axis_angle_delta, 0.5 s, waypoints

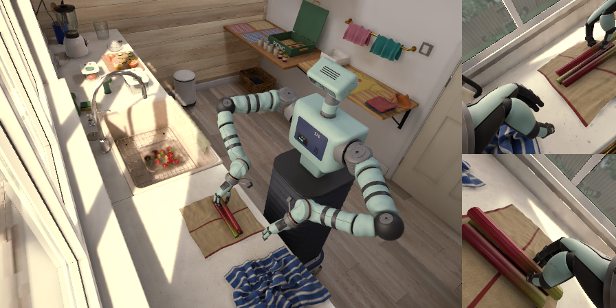R 493 -41 961, 0 9 -100, 100 -3 0, 16, tips 12 24 105, 18 53 106, 4 53 105. L 406 199 978, 0 -26 -97, -100 0 0, 34, tips 12 -16 105, 18 -63 105, 3 -63 105. Base. Camera 966 701 2063, -41 -62 -67, -86 51 6

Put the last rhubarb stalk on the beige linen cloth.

right position: 0.0 0.4 -1.6; rotation: -0.98 0.05 0.20 0.5; gripper: 0.2; thumb: 0.3 1.9 -0.6; index: -0.1 -1.1 -0.4; middle: 0.0 -0.5 -0.2
left position: 0.1 0.0 0.1; gripper: 3.5; thumb: 0.0 0.0 0.0; index: 0.0 0.0 0.0; middle: 0.0 0.0 0.0
base: 0.0 0.0 0.0
